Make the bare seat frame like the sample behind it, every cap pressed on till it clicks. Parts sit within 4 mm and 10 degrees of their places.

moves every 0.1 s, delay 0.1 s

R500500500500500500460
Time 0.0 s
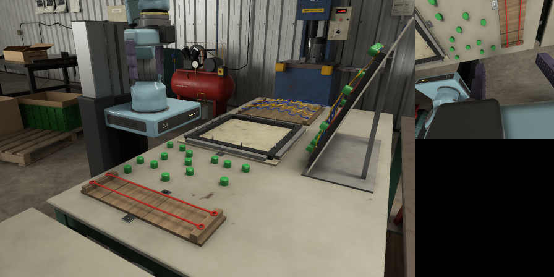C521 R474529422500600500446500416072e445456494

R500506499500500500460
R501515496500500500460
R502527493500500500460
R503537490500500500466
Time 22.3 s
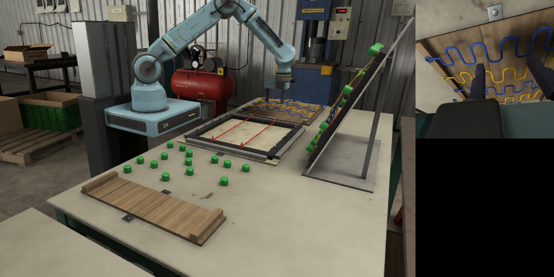C521 R586582565500600500416500554059e522481569

R500514498
R499518498
R499516499
R499512500
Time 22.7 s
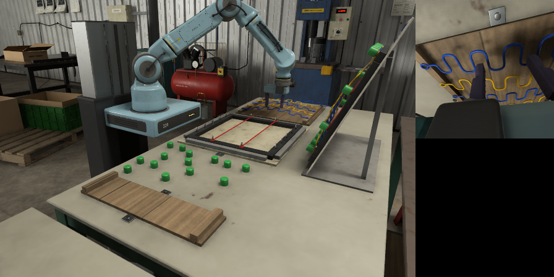C521 R586589565500600500416501554059e524484568

R499509500
hold
hold
hold
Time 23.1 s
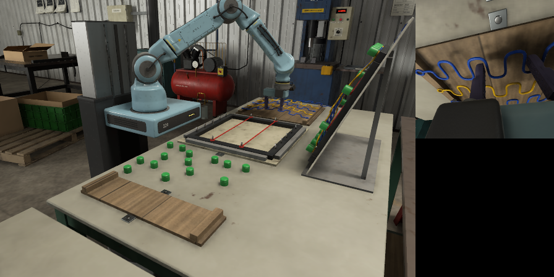C521 R586591565500600500416501554059e525485569

R499500500500500500460
R500500500500500500460
R500500501500500500460
R500500500500500500460
R500500500500500500490
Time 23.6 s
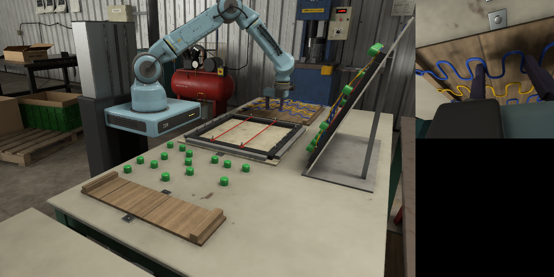C521 R586591565500600500416501554053e525485569

R500500500500500500490
R500495500500500500490
R499486499
R494480490
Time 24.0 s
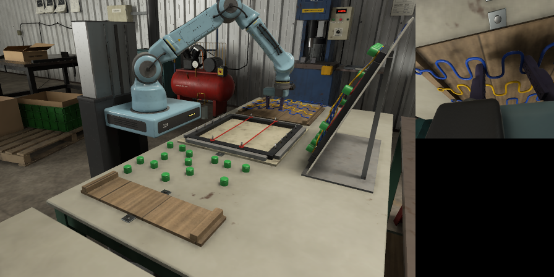C521 R586589565500600500416501554053e525485569

R485479475
R479484463
R475492458500499500500
R474498457
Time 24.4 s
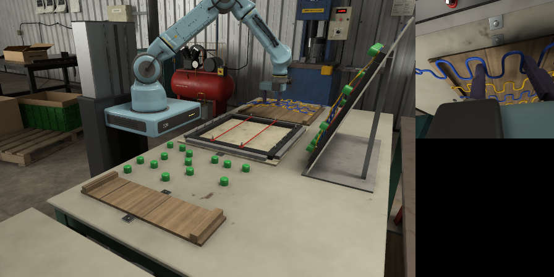C521 R578582553501600500415501553053e519476563

R475499457
R475499457
R474500457
R474500458
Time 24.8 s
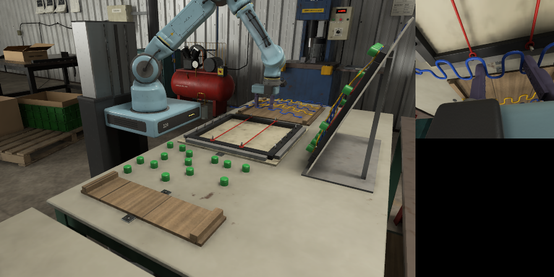C521 R566582535501600500415501553053e515470552

R474500457
R474500457
R475500457
R475499457500499501500
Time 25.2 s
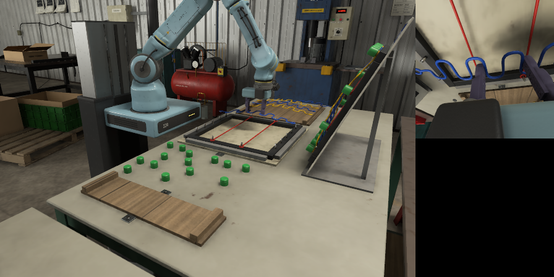C521 R554582516501600500415501553053e510466540

R474500457e488496468
R476501460
R479501465
R484502474
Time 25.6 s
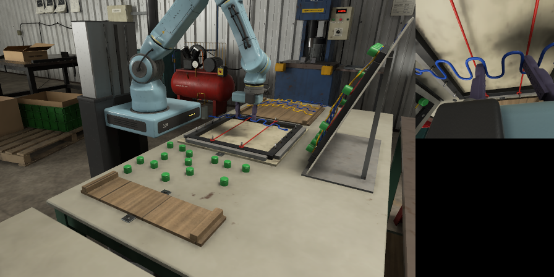C521 R543582498500600500415500552053e505465527

R490505483
R495505491
hold
hold
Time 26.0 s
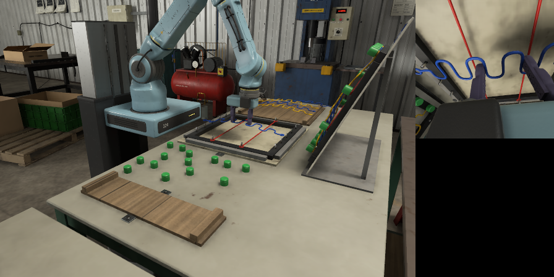C521 R539584492500600500415500552053e503465521

hold
R500500500
R500502500
R500505500
R500508500
R500511500
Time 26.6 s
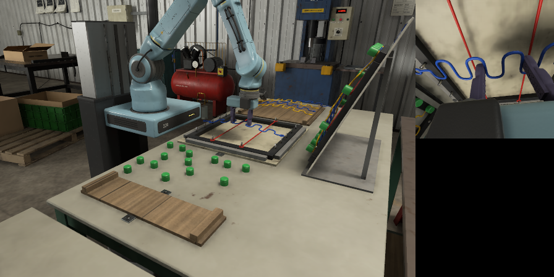C521 R539585492500600500415500552053e504466521

R500512500
R500510500
R500507500
R500503500
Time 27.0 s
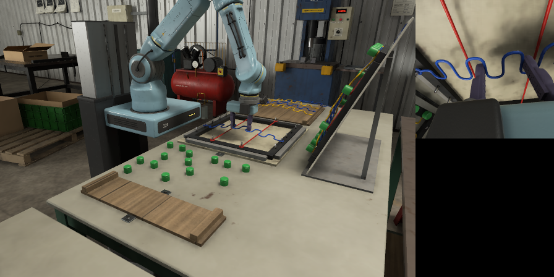C521 R539589492500600500415500552053e506469519

hold
hold
R500500500500500499510
R500500500500499499507
hold
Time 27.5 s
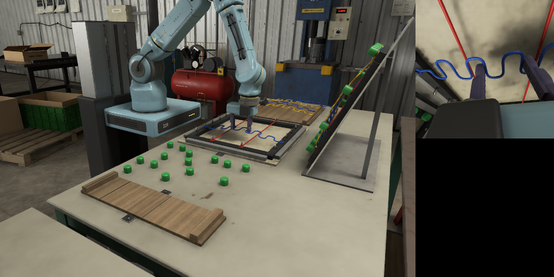C521 R539590492500600500415500552053e507469519

hold
hold
hold
hold
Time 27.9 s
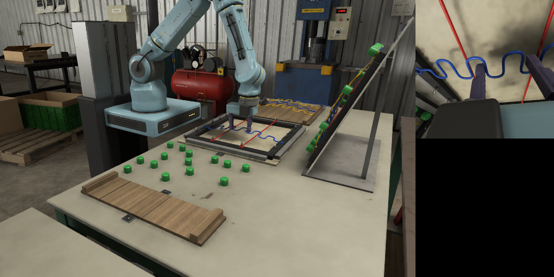C521 R539590492501600500414501551060e506469518

hold
R500496500
R501490499
R502486499
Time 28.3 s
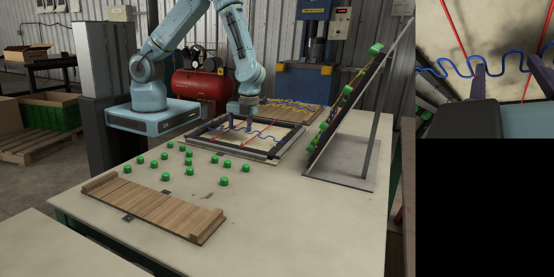C521 R539589492501600500414501551060e506469519

R501488499
R501492500
R500496500
R500499500
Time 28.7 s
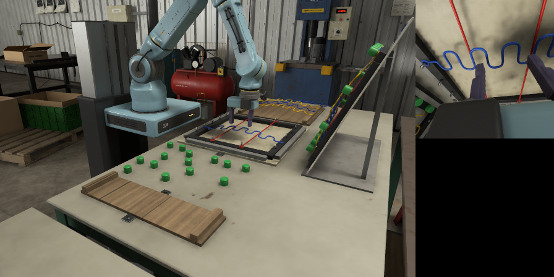C521 R539584492501600500414501551060e504466521

hold
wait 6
R503496505
R508492513
R516493526
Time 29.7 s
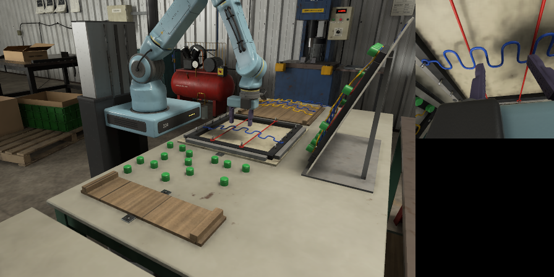C521 R540584493501600500414501551060e504465521

R522497537
R525499543
R526500544500501500500
R526500544
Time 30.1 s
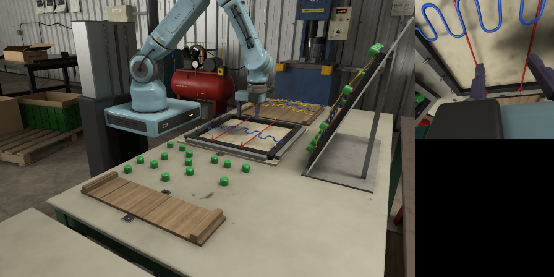C521 R549582507501600500414501551060e507465532

R526501543
R525500543500500500500
R525500543
R525500543
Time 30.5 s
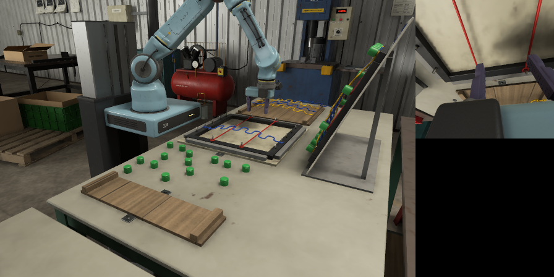C521 R561582526501600499415501552060e512468545

R526500542500501500500
R526501543
R526500543e509513522
R525500543
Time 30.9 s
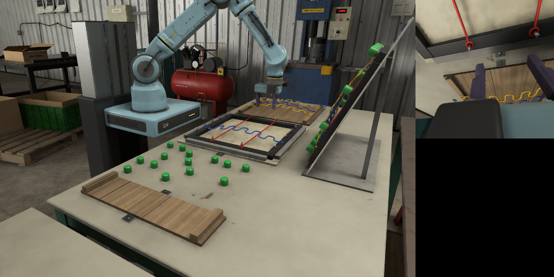C521 R573582544500600499415501553060e517473557

R526500543
R526501543
R525500542
R522500537500501500500
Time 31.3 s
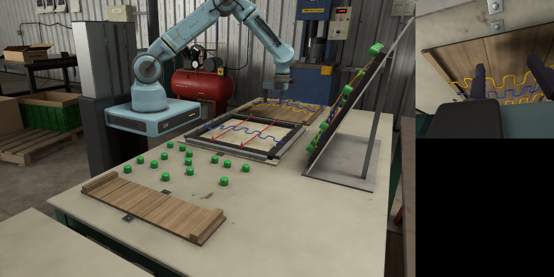C521 R585582563500600499415501553060e521480567

R518500531
R514500522
R509500514
R504500507
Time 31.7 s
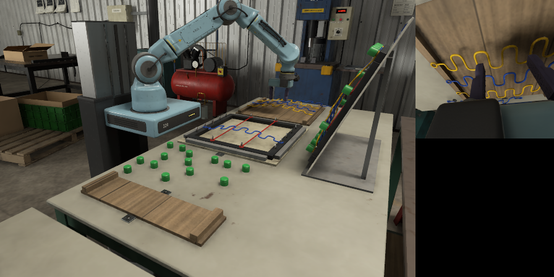C521 R593582576500600499416500554060e524487575

hold
R500500500
hold
R500501500
R500507500
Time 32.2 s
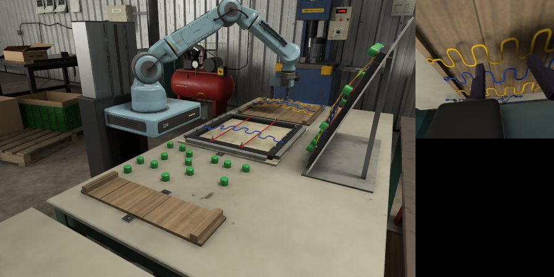C521 R595582578500600499416501554060e525488576

R500514500
R500517500
R500516500
R499513500
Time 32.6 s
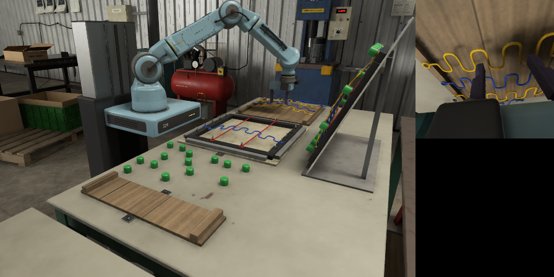C521 R594588578500600499416501554060e527492576

R499508501
R499504501
hold
hold
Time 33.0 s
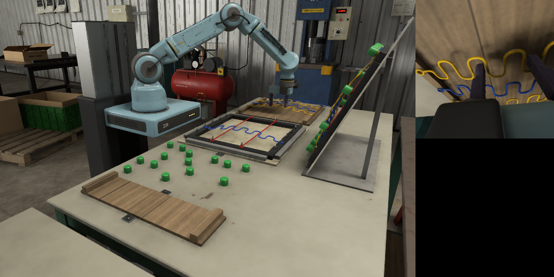C521 R594591578500600499416501554060e527493577

hold
R500500500501500500460
R500500500501500500460
R500500500500500500460
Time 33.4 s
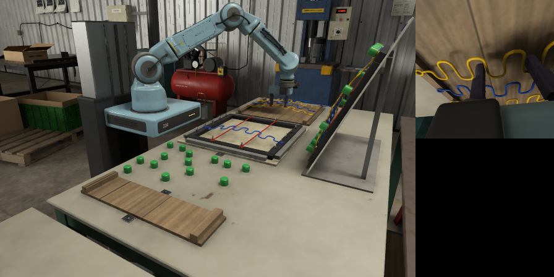C521 R594591578500600500416500554054e527493576

R500500500500500500490
R500494499500500500490
R499484498500500500490
R493479489
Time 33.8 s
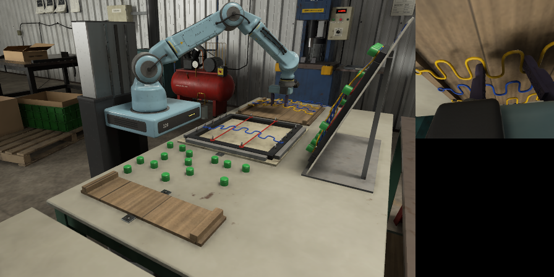C521 R594589578500600500416500554053e527492576

R484480473
R477485460
R473493456
R473499455
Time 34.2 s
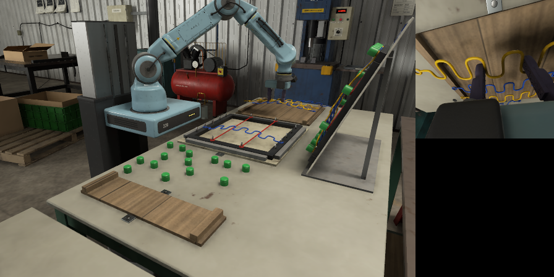C521 R586582565501600500416501554053e522482570

R473500454
R472499454499499500500
R472499454
R473500454e491486468
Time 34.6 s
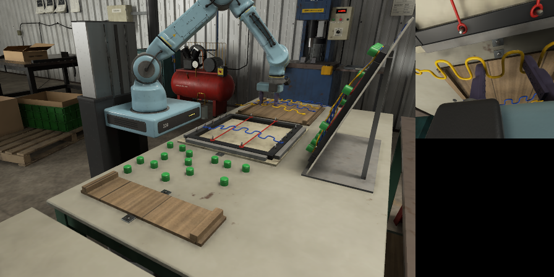C521 R573582546501600499415501553053e517474560

R473500453e491488467
R473499454
R472500455
R472500453
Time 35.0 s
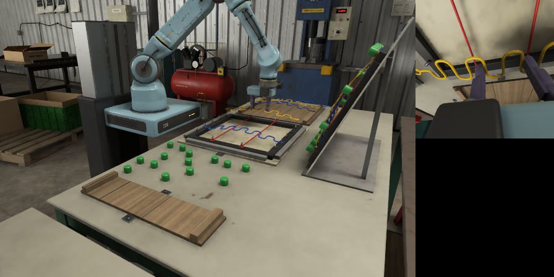C521 R559582523501600499415501553053e511467543

R473500453
R473499455
R473500455500499501500
R472500454
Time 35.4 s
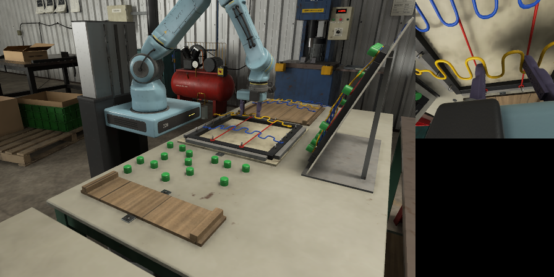C521 R548582506501600499415501553053e507465533

R472500454
R475500457
R478501462500500500500
R483503471
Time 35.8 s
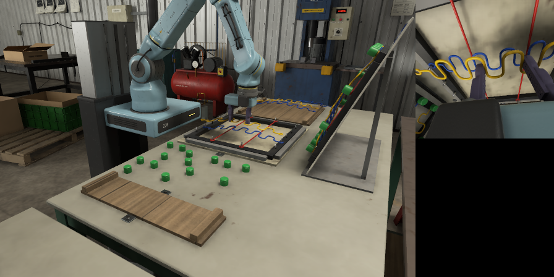C521 R535582487500600500415500552053e502464520

R489505482
R495505491
R498502496500500500500
hold
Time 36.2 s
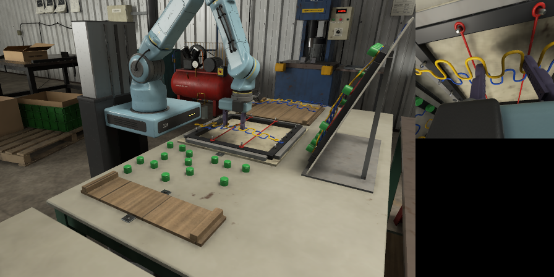C521 R531584480500600500415500552053e500465514

hold
hold
R500503501
R500507501
R501510501
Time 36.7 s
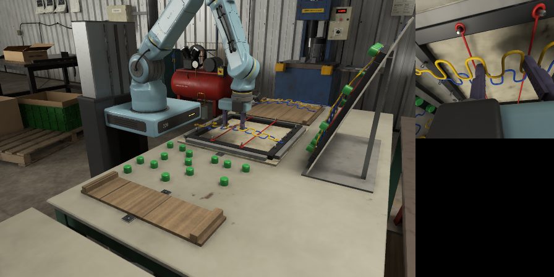C521 R531584480500600500414500552053e500466513

R501512501
R500511500
R500510500
hold
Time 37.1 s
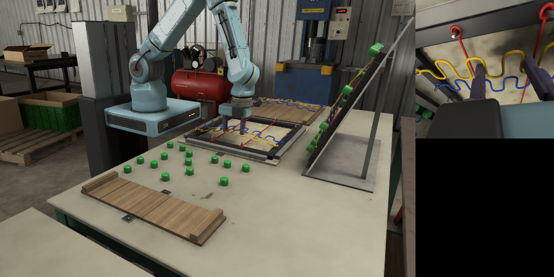C521 R531589480500600500415500552053e502469512

R500501500
hold
hold
R500500500500500500510
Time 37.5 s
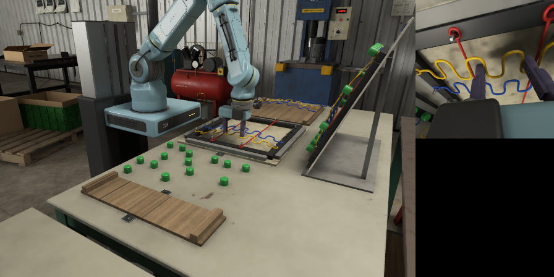C521 R531590480500600500414500552053e503469511

R500500500500500500507
hold
hold
R500496500
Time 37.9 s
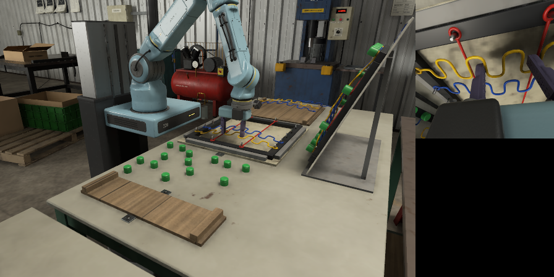C521 R531590480500600500414500552060e503469511

R501490499
R502486499
R501487499
R500492500
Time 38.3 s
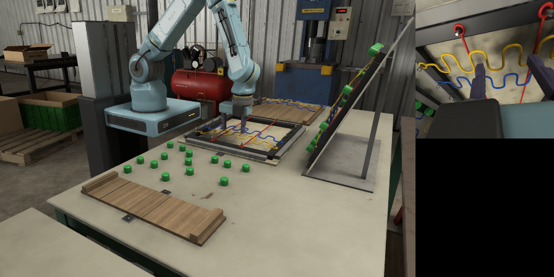C521 R532586480500600500415500552060e501467513

R500496500
hold
hold
hold
B500502503
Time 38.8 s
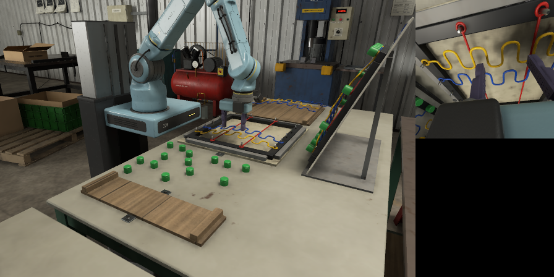C521 R532584480500600500414500552060e500466514

B500507511
B500514523
B500522536
B501529547
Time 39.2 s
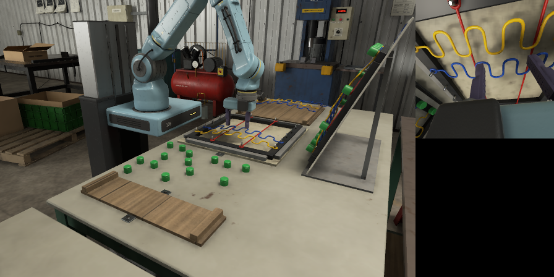C521 R537584488500600500412500548060e503466518

B502535556
B504540564
B507544570
B509546573
